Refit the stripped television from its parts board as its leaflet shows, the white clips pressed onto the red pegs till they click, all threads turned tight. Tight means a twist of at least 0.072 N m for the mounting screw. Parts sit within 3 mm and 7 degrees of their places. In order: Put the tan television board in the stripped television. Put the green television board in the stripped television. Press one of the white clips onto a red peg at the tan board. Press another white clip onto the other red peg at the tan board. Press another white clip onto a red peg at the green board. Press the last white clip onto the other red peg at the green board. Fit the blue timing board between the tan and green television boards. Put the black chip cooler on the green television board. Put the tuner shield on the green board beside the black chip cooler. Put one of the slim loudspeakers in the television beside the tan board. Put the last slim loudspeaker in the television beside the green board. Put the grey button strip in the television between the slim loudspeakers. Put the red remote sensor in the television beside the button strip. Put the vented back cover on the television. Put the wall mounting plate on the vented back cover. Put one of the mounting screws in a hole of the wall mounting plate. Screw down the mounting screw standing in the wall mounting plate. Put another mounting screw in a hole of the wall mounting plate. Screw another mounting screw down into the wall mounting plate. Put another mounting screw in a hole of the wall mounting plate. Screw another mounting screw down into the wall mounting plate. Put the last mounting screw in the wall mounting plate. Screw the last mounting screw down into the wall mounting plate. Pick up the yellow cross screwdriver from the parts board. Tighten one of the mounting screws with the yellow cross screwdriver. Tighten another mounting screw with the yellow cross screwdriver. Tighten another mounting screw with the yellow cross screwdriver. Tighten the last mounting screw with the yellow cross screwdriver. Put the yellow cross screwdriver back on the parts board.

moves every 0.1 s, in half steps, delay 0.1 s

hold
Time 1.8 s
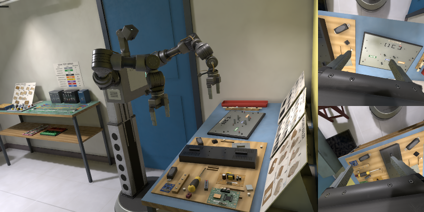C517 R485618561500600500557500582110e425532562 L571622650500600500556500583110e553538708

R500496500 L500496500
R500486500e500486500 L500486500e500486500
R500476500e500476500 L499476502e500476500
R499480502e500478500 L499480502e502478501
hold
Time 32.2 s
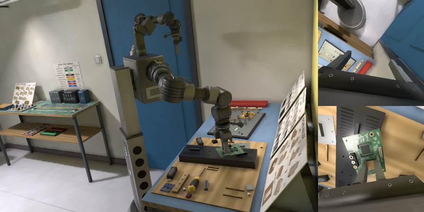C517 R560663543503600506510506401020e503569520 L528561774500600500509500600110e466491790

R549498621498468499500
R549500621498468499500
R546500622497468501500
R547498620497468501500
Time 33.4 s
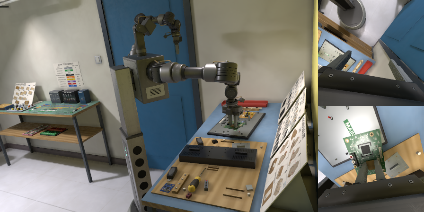C517 R590663618500600501572501430020e571568562 L528561774500600500509500600110e466491790

R537520596500474500500
R527542570500482500500
R515554537500490500500
R506552511
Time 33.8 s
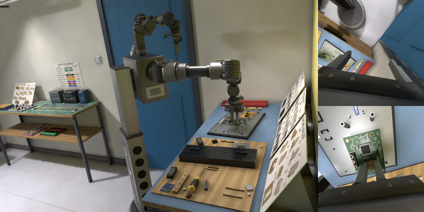C517 R597668636499600500582501443020e582570583 L528561775500600500509500600110e466491790

R500534496
R497516497
hold
R500500500
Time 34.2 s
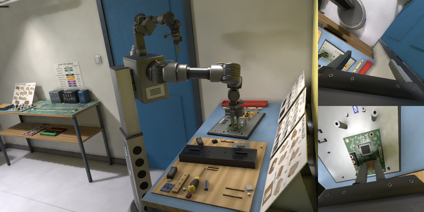C517 R597675636500600500583500444020e582575586 L528560774500600500509500600110e466491790

hold
hold
hold
hold
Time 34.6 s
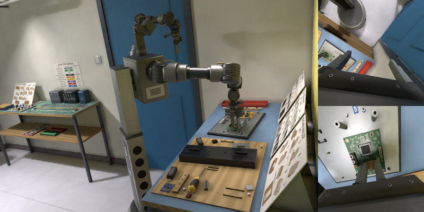C517 R597675637500600500583500444020e582575586 L528561774500600500509500600110e466491790

R500498500503500497500
R502498501506500496500
R502502501
R500508500
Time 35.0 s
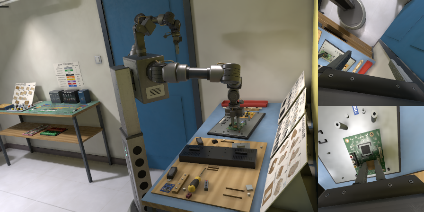C517 R598675637501600502583500444020e582575584 L528561774500600500509500600110e466491790

R500510500
R500510500
R499508502
R499510502
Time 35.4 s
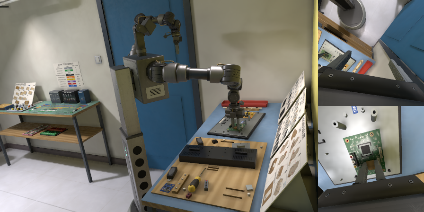C517 R598677636501600503583500444020e581577584 L528561774500600500509500600110e466491790

R500510500
R500508500
R500504500
hold
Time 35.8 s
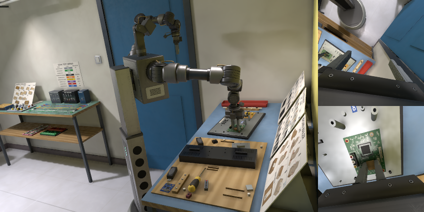C517 R598678637502600503583500443020e581578585 L528560774500600500509500600110e466491790

hold
R500502500499500502510
R500502500499500502509
hold
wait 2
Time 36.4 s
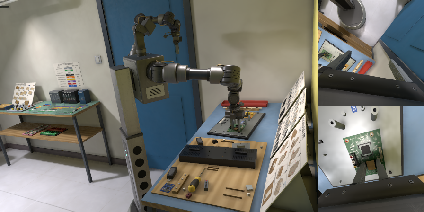C517 R598679637501600503583501444029e581578585 L528561774500600500509500600110e466491790

hold
R500474500
R497446497
R484422482500498500500
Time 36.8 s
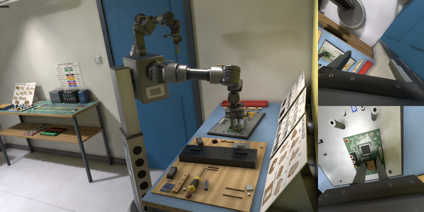C517 R598677637501600502583501444029e581577585 L528561774500600500509500600110e466491790

R462422462498494499497e484446450 Le502500501
R440444437497492501500
R423476420497490503496
R414496411497488503500
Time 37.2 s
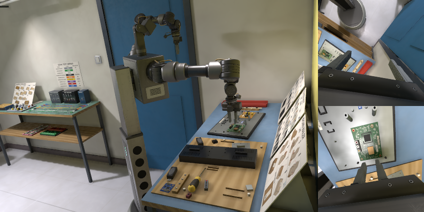C517 R591663630502600502584499446026e578568575 L528561775500600500509500600110e466491790

R417506415497488501500
R434534440499492502500
R461560468499496502500
R481566488
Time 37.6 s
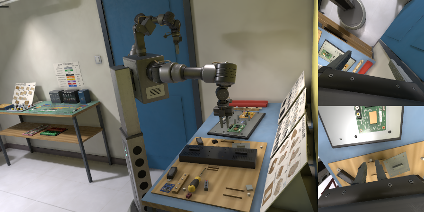C517 R575665614501600501588500453025e569570559 L528560774500600500509500600110e466491790

R494552498e503524508
R502528501
R500510500
R498502499
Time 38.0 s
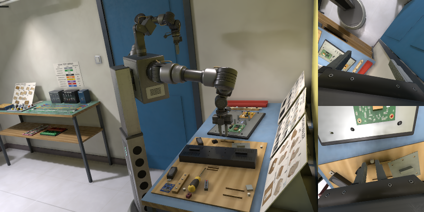C517 R573675612500600500588500453025e569575560 L528561775500600500509500600110e466491790

hold
hold
hold
hold
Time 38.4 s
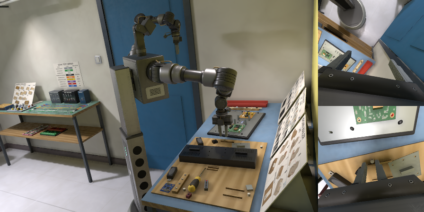C517 R572676612500600500588500453025e569575560 L528561774500600500509500600110e466491790

hold
hold
R504512500500500500495
R506524501
R504528500
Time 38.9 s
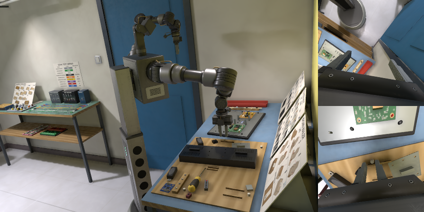C517 R573676612500600500588500453025e569576560 L528561774500600500509500600110e466491790

R502522501
R500516500
R500514500
hold
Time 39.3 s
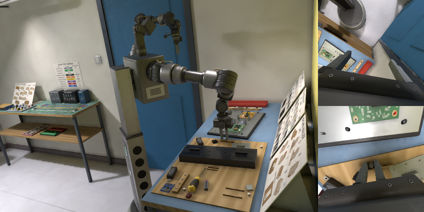C517 R573681612500600500589500453020e569579561 L528561774500600500509500600110e466491790

hold
hold
R500500500500500500480
hold
hold
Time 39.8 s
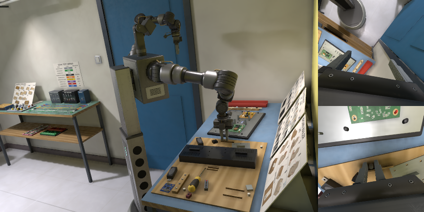C517 R573682612500600500588500453019e569579561 L528561774500600500509500600110e466491790

hold
hold
hold
R498482499
R500460500
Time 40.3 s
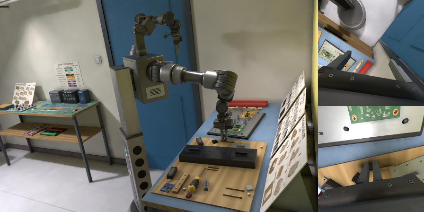C517 R573682612500600500588500453011e569579561 L528561774500600500509500600110e466491790

R507424503
R520404509499504502500
R559418521499512502500e516446518
R599450533497518501500
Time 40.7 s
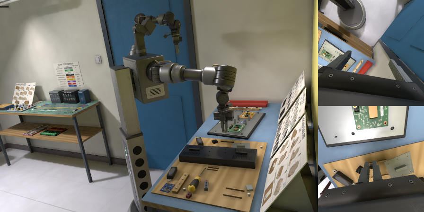C517 R576667613500600501588500452011e569572559 L528560774500600500509500600110e466491790

R625480542498522499500
R631494545500522500500
R630500542501522498500
R620500540501520498500
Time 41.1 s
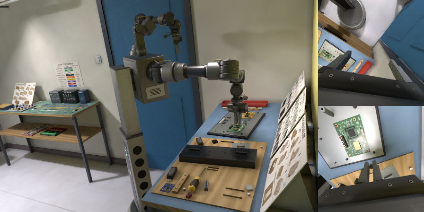C517 R601663621499600500579501439011e576567570 L528561775500600500509500600110e466491790

R595498532499516497500
R568498524499512497500
R536500513
R514502504501502498500
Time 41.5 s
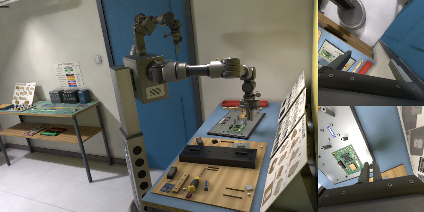C517 R619662627499600500572500431011e582568585 L528561775500600500509500600110e466491790

hold
hold
B500500501
B500500509
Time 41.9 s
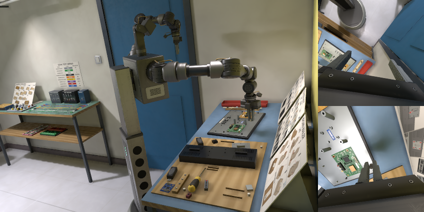C517 R620663627500600500572500431011e583569586 L528560774500600500509500600110e466491790

B500500523
R498498504 B500500540
R498498506 L496500505 B500500554
B500500565
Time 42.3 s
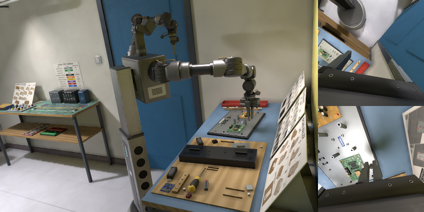C517 R623663641500600501577500437011e587569594 L520560780500600500501500600110e459491791

R498498504 L494500504 B500500571
B500500572
B500500569
B500500562
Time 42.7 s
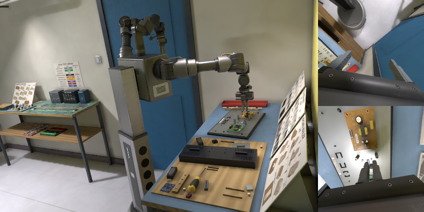C517 R625662676500600500589500454011e599569622 L495561792500600500481500598110e434491790

B500500550
L503500499 B500500535
B500500519
R502502494
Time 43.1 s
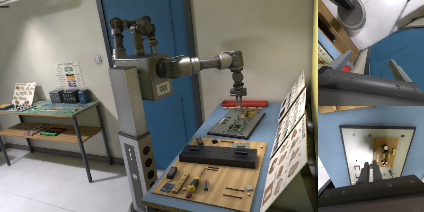C517 R622662699500600500594500466011e605569645 L478561796500600500468500595110e416491785

L506498496
L503498497
hold
hold
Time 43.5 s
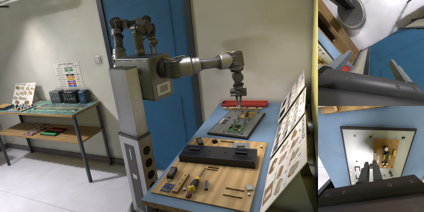C517 R622663699500600500594500466011e605569646 L479560796500600500468500595110e415491785

hold
hold
L501500498
R501500498
